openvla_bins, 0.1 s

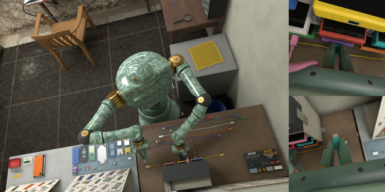R -4 395 1334, 23 86 45, -97 20 12, 14. L 267 445 1445, 22 86 46, -97 19 11, 11. Base. Camera 1577, -18 -37 -91

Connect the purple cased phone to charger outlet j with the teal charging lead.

128 128 128 128 128 128 0 128 128 128 128 128 128 0 128 128 128
